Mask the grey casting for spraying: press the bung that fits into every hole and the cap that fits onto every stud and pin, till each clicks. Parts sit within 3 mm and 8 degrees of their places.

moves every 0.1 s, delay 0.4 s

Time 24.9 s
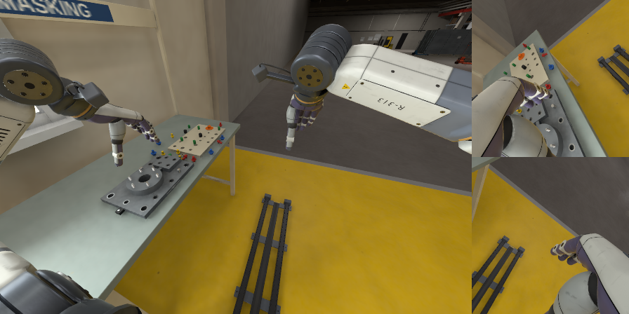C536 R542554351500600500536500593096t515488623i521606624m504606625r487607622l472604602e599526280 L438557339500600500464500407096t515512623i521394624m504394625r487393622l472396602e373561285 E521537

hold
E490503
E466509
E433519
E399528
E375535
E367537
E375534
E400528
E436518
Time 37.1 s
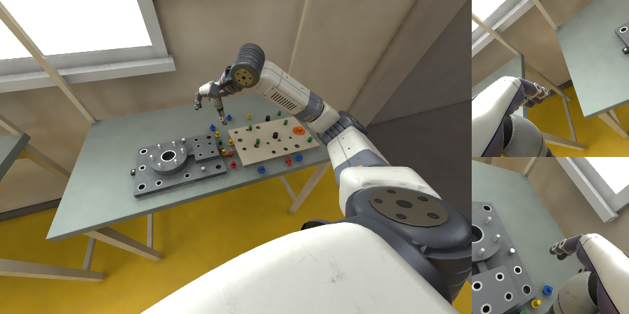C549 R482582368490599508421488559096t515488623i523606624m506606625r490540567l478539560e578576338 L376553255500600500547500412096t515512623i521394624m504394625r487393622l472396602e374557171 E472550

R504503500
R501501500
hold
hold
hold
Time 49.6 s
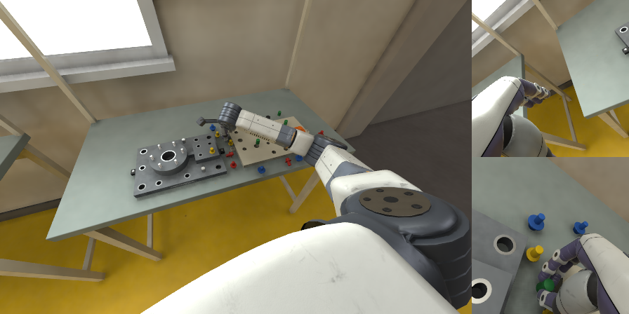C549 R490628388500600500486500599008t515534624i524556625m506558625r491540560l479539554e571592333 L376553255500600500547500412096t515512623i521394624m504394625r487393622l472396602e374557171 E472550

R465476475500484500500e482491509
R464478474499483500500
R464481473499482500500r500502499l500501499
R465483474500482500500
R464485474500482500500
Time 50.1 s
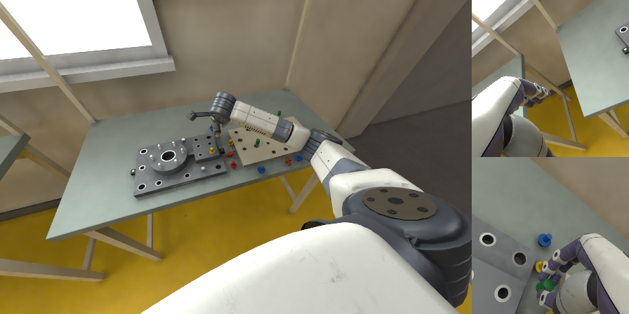C549 R481616382500600500474499597008t515534624i524556625m506558625r490541557l479540552e567589336 L376552255500600500547500412096t515512623i521394624m504394625r487393622l472396602e374556171 E472550

R462485473500483500500
R463487474500485500500
R467490476500487500500
R475495482500491500500
R483500488499495501500
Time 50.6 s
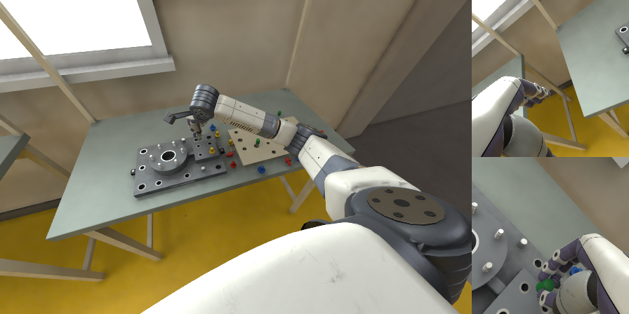C549 R463607369500600500445500584008t515534624i524556625m506558625r490543556l478542551e556586339 L376552255500600500547500412096t515512623i521394624m504394625r487393622l472396602e374556171 E472550

R491503493
hold
R500501500500500500500
hold
hold
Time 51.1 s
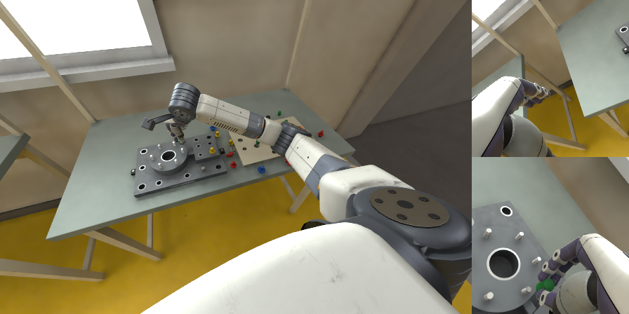C549 R449604359500600500432500573008t515534624i524556625m506558625r490543556l478542551e544585339 L376552255500600500547500412096t515512623i521394624m504394625r487393622l472396602e374556171 E472550

R499507500t501512496m500495498e502500500
R498514499t501514496i498493498m500494498
R499515499t501514495i498493497
R500510500i498492497
R500507500
R500508500
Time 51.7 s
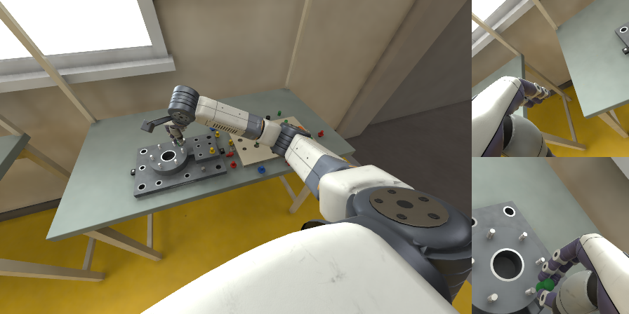C549 R449606359500600500432500573008t515535624i524556625m506558625r490543556l478542551e544586339 L376552255500600500547500412096t515512623i521394624m504394625r487393622l472396602e374557171 E472550

R500512499
R501515500
R501518500
R500517500
R500512499
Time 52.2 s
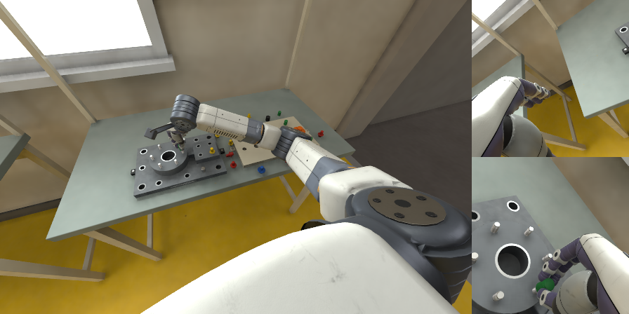C549 R448611358500600500432500573008t515535624i524557625m507559625r490543556l478542551e545588338 L376553255500600500547500412096t515512623i521394624m504394625r487393622l472396602e374557171 E472550

R500510500500500499500t502516495m499493497
Rt502518494i498491497m499491496
Rt503520493i498490496
hold
R500505500t502510497i499496498m500496498
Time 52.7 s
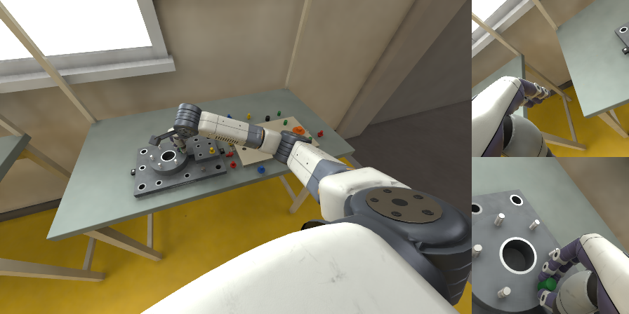C549 R448616359499600500432499573007t514535624i524556625m506558625r490543556l478542551e546591337 L376552256500600500547500412096t515512623i521394624m504394625r487393622l472396602e374557172 E472550

R500503500t500499500i500501500m500499500
R500501500t500498500i500502500m500502500
R500500500t500496500i500504500m500504500
R500495500t500491500i501512500m500510500r500499502l500499501
R501490500t501491500i500514500m500510500r500496504l501497503
R503483503t501495500i499508500m501506500r500499505l501498505
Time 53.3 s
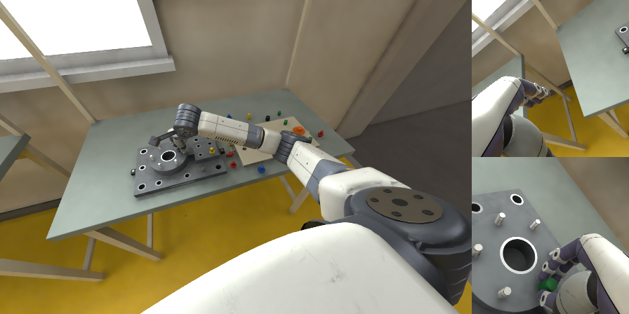C549 R448617358500600500432500573009t514533624i524556625m506559625r490543556l478542551e546591337 L376553255500600500547500412096t515512623i521394624m504394625r487393622l472396602e374557171 E472550

R507477508500502500500r500499503
R515478518500506500500m500500501r500501504l500500502
R524488528500511500500l500500502
R531498535500515500500r500501503e519494503
R531504535500517500500t500500501r500500502l500500502e518496502
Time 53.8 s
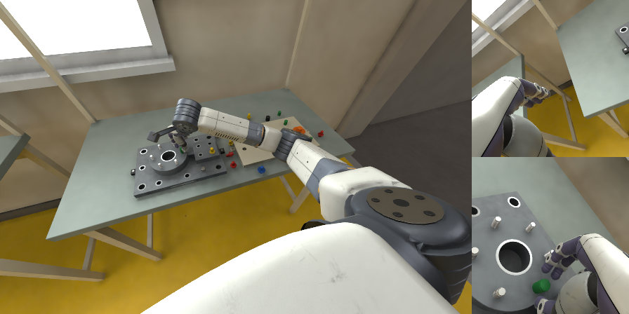C549 R449612359500600500432500573030t515524624i524570625m506569625r490541560l479539555e546590337 L376552255500600500547500412096t515512623i521394624m504394625r487393622l472396602e374557171 E472550

R529507534500518500500e515498500
R527509532500519500500r500499501l501500502e512500499
R527510531500518500500r500499501
R529511533500518500500
R527512531500516500500
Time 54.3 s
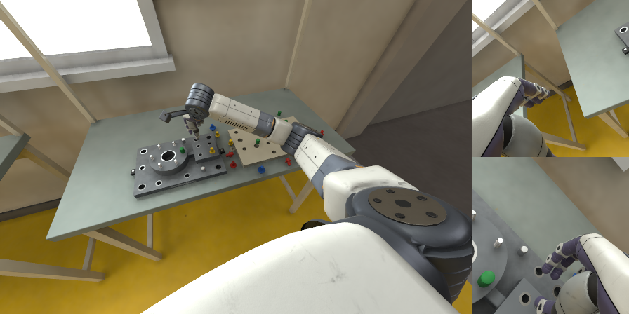C549 R462608374500600500451500587030t515524624i524569625m506569625r490541564l478539558e552586339 L376552255500600500547500412096t515512623i521394624m504394625r487393622l472396602e374557171 E472550

R525513528500513499500
R519513522501509499500
R512511514501506500500
R506508506
hold
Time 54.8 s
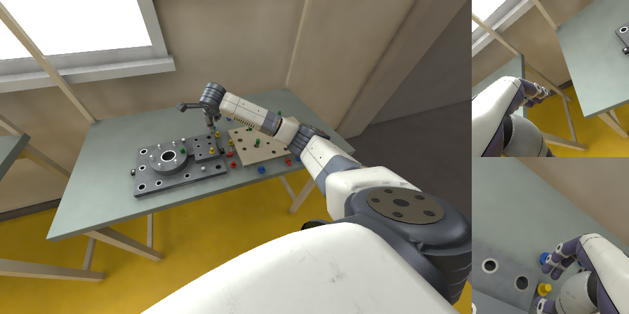C549 R476614390500600499479500598030t515524625i524569625m506569625r490540566l479539560e558587339 L376553255500600500547500412096t515512623i521394624m504394625r487393622l472396602e374557171 E472550

hold
hold
hold
R499509500t500506500i500497501m500495500
R499518500
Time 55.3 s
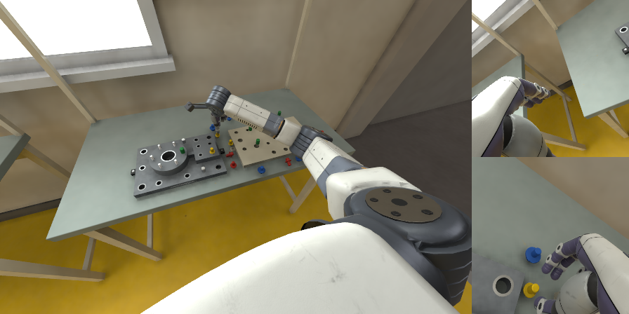C549 R481618395500600500486500599030t515524625i524569625m506569625r490540566l479539560e560588338 L376553255500600500547500412096t515512623i521394624m504394625r487393622l472396602e374557171 E472550

R499522500t500506500i500495500m500495500
R500518500t500505500i500493500m500495500
R500512500t500505500i500494500m500495500
R500507500t500506500i500494500m500494500
R500503500t500502499i500498499m500499499
Rt501507498i500495499m500497499l500500499
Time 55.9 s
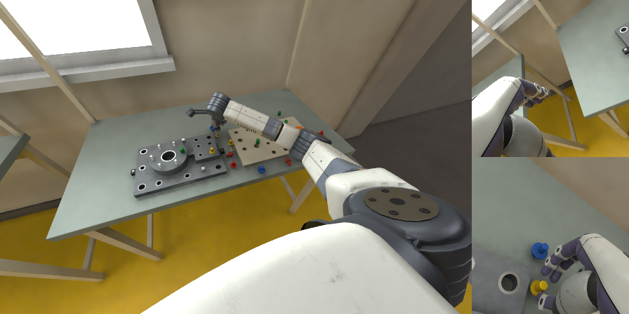C549 R481624395500600500486500599019t515531625i524565626m506564626r490540566l479539560e560590337 L376553255500600500547500412096t515512623i521394624m504394625r487393622l472396602e374557171 E472550

Rt501511496i499494498m500495498r500500497l500500497
Rt501508498i499495499m500496499
Rt501506499r500500497l501500497
Rt501507498i499495498r500500497l501501497
Rt501509497i499494498m500497498
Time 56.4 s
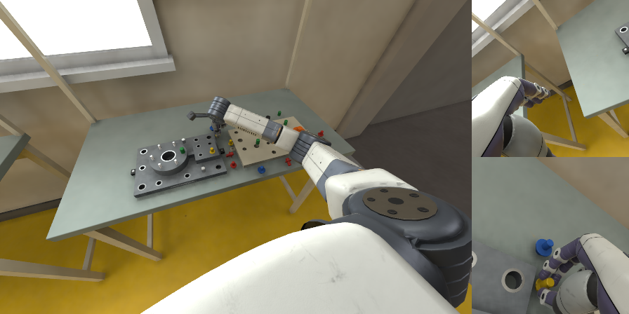C549 R481627395500600500486500599006t515537624i524558625m506558625r490540565l479539559e560591336 L376553255500600500547500412096t515512623i521394624m504394625r487393622l472396602e374557171 E472550

Ri499495498r500500497l500500498
Rl500500498
R500497500r500501497l500500498
R500491499
R499483497500498500500
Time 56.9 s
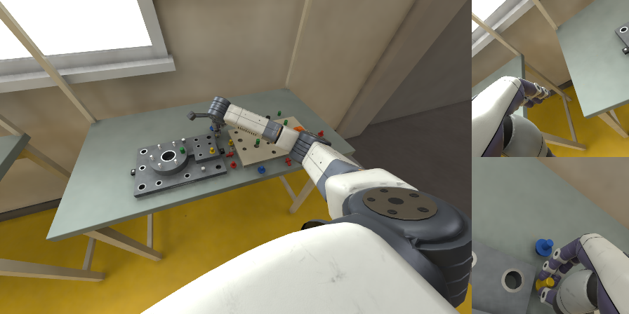C549 R481627395500600500486500599005t515538624i524558625m506557625r490540560l479540554e560591336 L376553255500600500547500412096t515512623i521394624m504394625r487393622l472396602e374557171 E472550

R497476492500495500500m500496499r499501499l500501499e503490505
R495475486500491500500e507489505
R494478478500486500500
R493482473499482500500i499494498r500501499l500501499
R492485472499481500500
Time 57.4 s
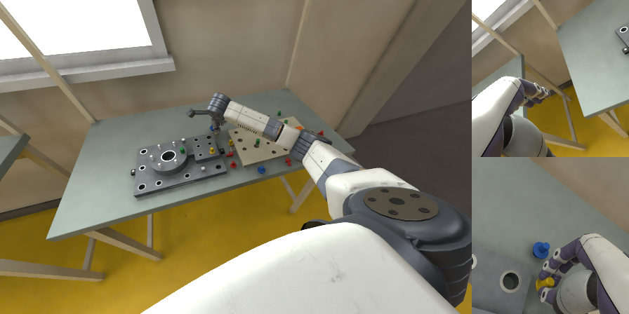C549 R481623394500600500484500599005t515538624i524558625m506557624r491541557l479540552e560590336 L376553255500600500547500412096t515512623i521394624m504394625r487393622l472396602e374557171 E472550

R492488473500483500500t501509497m500496498r500501499
R493490474500485500500
R494494478499489500500t501508497
R496500485499493500500
R497503491
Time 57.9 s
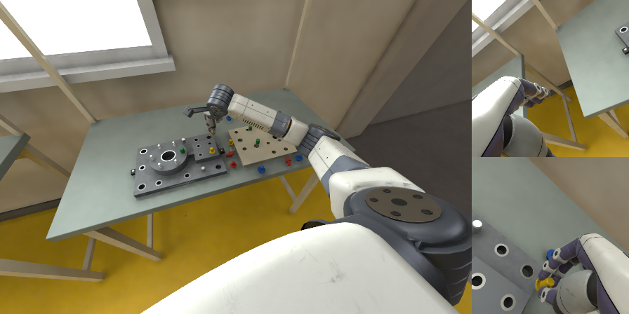C549 R477612382500600500458500591005t515538624i524558625m506557625r490542556l478542551e564586338 L376552255500600500547500412096t515512623i521394624m504394625r487393622l472396602e374556171 E472550

R499503496
R499501499500499500500
hold
R500499500500500500500
hold
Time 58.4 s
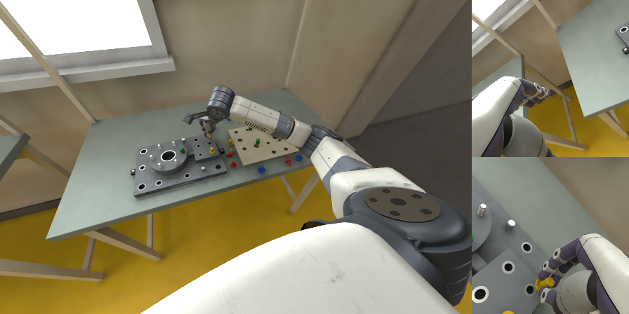C549 R475611374500600500446500584005t515538624i524558625m506557625r490543556l478542551e566586337 L376552255500600500547500412096t515512623i521394624m504394625r487393622l472396602e374556171 E472550

R500500500
R499506500
R499511500
R500511500
R500509500
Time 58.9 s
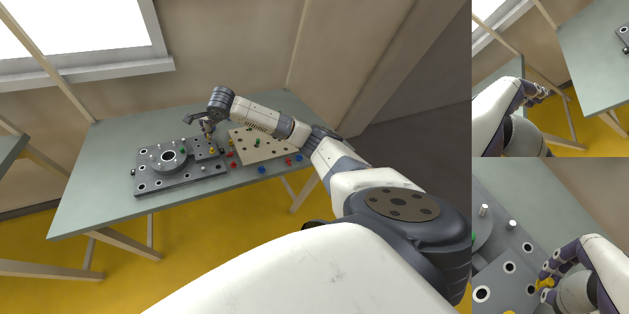C549 R475611374500600500446500584005t515538624i524558625m506557625r490543556l478542551e566587337 L376552255500600500547500412096t515512623i521394624m504394625r487393622l472396602e374556171 E472550

R500508500
R500508500
R501509500t502508498
R501510499
R501512498
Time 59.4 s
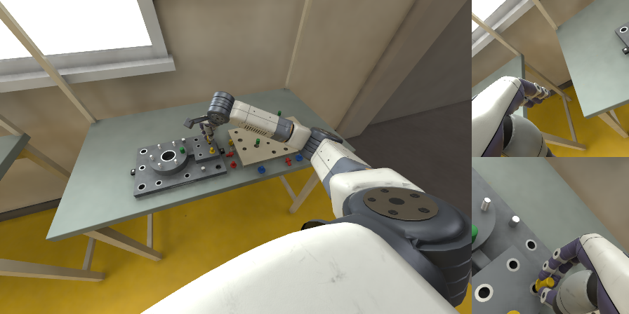C549 R474615374500600500446500584005t515538624i524558625m506557625r490543556l478542551e567588336 L376552255500600500547500412096t515512623i521394624m504394625r487393622l472396602e374556171 E472550

R501514499t502510497i498493498m500495498
R501513499t502512496
hold
Ri498492497
hold
